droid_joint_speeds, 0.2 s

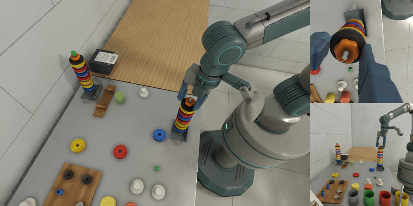R joints -35 4 112 0 64 -42, 377 242 239, 0 -1 -100, -97 23 0, 47. Torso joints 89. Camera 384 591 714, 21 -51 -83, -90 -44 4

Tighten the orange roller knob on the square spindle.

[0.07, -0.03, 0.04, 0.01, -0.04, -1.64, 0.48, 0.000]
